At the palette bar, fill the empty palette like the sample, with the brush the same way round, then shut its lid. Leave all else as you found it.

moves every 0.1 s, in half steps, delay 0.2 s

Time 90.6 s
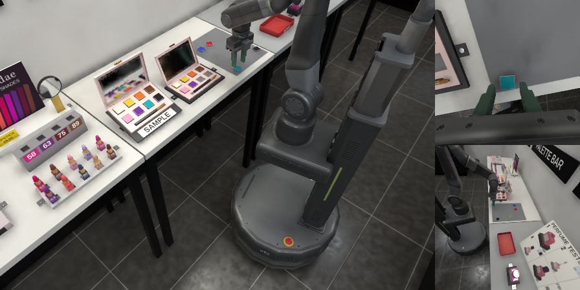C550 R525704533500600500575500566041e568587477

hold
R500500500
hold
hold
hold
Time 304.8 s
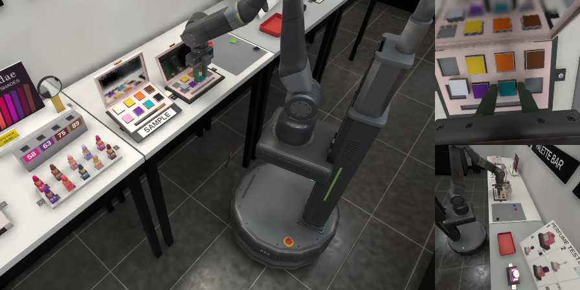C550 R486709514500600500566500575035e547591478

hold
hold
hold
hold
hold
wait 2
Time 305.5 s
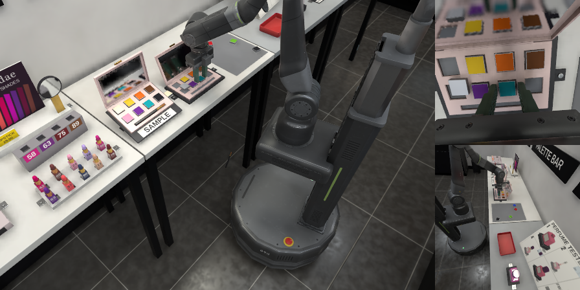C550 R486709514500600500566500575035e547591478

hold
hold
hold
hold
hold
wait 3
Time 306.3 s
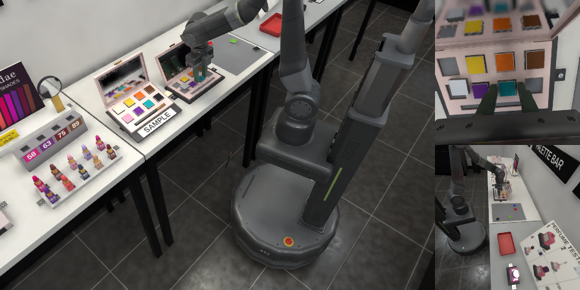C550 R486709514500600500566500575035e547591478

hold
hold
hold
hold
hold
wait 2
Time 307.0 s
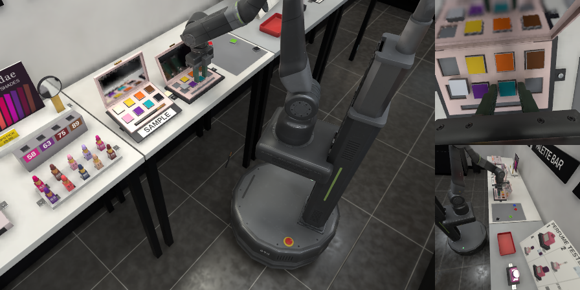C550 R486709514500600500566500575035e547591478

hold
hold
hold
hold
hold
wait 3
